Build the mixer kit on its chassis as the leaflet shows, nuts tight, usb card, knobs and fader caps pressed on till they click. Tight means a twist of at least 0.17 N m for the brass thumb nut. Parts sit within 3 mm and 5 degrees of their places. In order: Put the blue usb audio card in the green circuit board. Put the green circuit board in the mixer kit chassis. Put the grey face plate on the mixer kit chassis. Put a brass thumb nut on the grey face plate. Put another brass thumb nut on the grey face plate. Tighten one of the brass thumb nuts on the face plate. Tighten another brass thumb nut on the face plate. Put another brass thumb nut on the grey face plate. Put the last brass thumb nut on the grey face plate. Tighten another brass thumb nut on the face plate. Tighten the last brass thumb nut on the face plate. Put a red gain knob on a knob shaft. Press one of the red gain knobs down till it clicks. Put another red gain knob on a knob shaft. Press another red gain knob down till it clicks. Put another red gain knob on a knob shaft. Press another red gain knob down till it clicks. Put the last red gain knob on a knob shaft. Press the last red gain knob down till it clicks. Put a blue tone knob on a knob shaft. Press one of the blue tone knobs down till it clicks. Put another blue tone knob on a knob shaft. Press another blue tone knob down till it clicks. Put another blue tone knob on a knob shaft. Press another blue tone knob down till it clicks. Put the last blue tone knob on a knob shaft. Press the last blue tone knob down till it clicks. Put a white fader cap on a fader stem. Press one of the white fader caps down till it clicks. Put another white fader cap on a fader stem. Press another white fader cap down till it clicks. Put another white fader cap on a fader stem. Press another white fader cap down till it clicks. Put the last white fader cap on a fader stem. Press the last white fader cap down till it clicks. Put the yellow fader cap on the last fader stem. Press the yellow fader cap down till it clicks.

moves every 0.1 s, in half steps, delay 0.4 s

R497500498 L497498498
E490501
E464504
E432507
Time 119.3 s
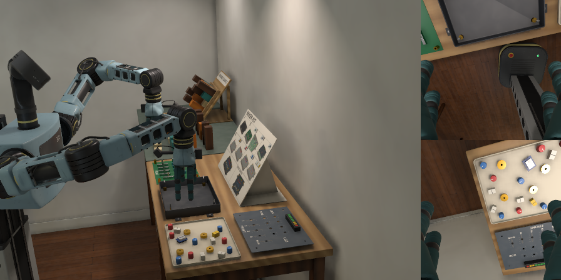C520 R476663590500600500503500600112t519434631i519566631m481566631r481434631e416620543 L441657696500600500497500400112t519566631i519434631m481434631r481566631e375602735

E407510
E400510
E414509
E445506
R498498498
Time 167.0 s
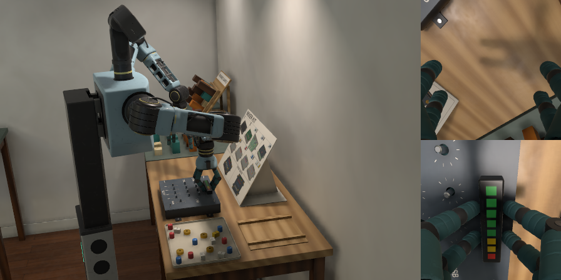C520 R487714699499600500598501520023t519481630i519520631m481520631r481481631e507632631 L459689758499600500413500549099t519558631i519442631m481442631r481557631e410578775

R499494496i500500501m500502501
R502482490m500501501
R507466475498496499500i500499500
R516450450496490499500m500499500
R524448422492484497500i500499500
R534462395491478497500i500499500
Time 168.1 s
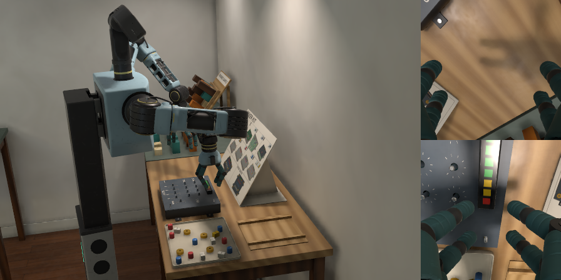C520 R493705684501600496595500531032t519476631i519524631m481525631r481476631e513624620 L459689758499600500413500549099t519558631i519442631m481442631r481557631e410578775

R543498369488474493500
R543498369488472493500
R541498370488472493500
R541500370488472493500e458492387
R540500372488474491500e444504380
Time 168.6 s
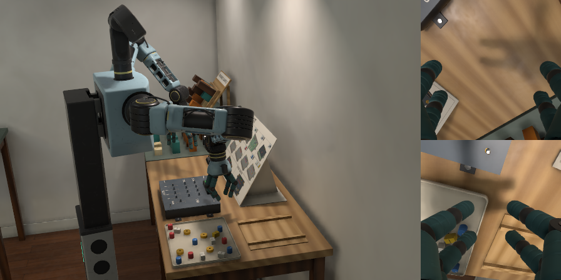C520 R503704655507599488587500550032t519476631i519524631m481524631r481476631e516617597 L459689758499600500413500549099t519558631i519442631m481442631r481557631e410578775

R539502374488474491500e430512381
R537510381490476492500e423522396
R531520396490480492500
R522526421492486493500
R514522450495490496500
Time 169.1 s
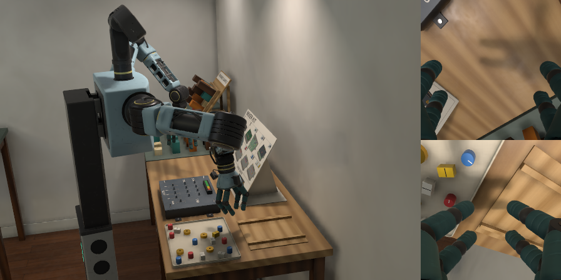C520 R513704626516597484574499567032t519476631i519524631m481524631r481476631e508613571 L459689758499600500413500549099t519558631i519442631m481442631r481557631e410578775

R504514476
hold
R499500497
hold
hold
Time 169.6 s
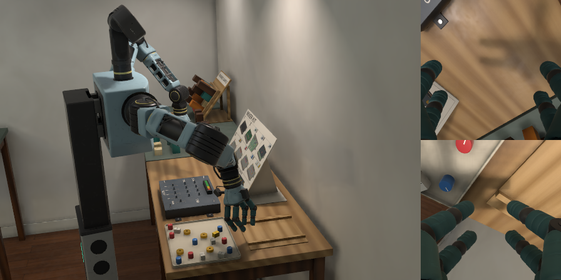C520 R519708607522596481565500576032t519476631i519524631m481524631r481476631e494616554 L459689758499600500413500549099t519558631i519442631m481442631r481557631e410578775

hold
hold
R497500501
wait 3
B499502499
B494509496
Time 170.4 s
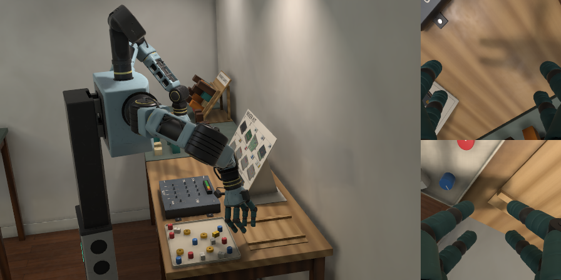C520 R519708607522596481564500576032t519476631i519524631m481524631r481476631e494616553 L459689758499600500413500549099t519558631i519442631m481442631r481557631e410578775

R497498501 B487520490
R492496504499500497500 B480531484
B474540480
B470547478
B469550476
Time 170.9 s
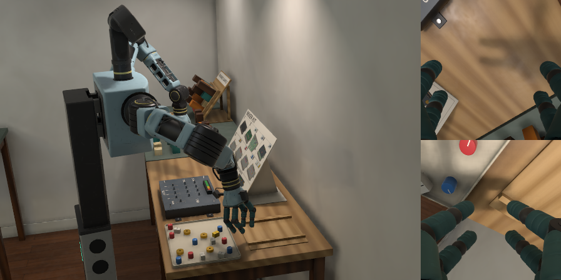C520 R517709607522596481565500576032t519476631i519524631m481524631r481476631e492616554 L459689759499600500413499550099t519558631i519442631m481442631r481557631e409578776

B469550476
B471547477
B475540480
B480531485
B486520490
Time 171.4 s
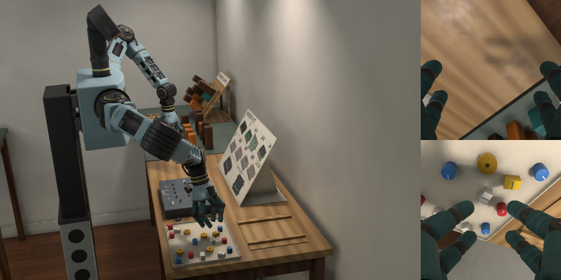C520 R489708618521595479571500570032t519476631i519524631m481524631r481476631e464616565 L443689773500600500418500557099t519558631i519442631m481442631r481557631e398578792

B494509496
hold
R505502495
hold
hold
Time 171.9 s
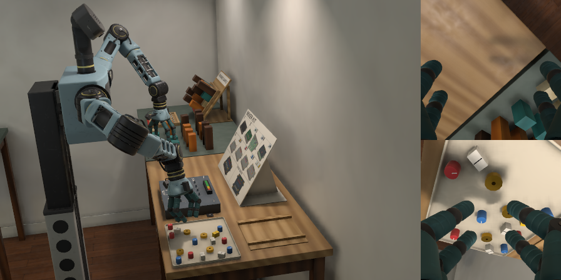C520 R471708626520595477575500566032t519476631i519524631m481524631r481476631e439616576 L434689784500600500421500562099t519558631i519442631m481442631r481557631e389578807

hold
hold
hold
hold
hold
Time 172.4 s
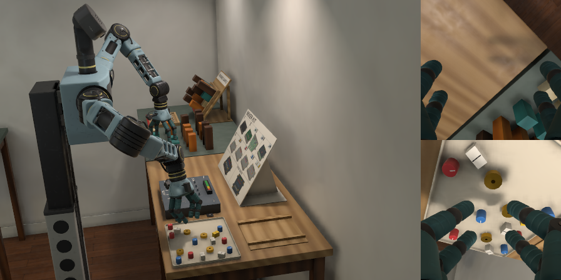C520 R472708626520595478575500566032t519476631i519524631m481524631r481476631e439616576 L435689783499600500421499562099t519558631i519442631m481442631r481557631e389578808

L496498501500496500500
L492498509500484500500e486510507
L488498518502464500500e470522516
L483500525504442503500e456536524
L478502528503422505500e445552530
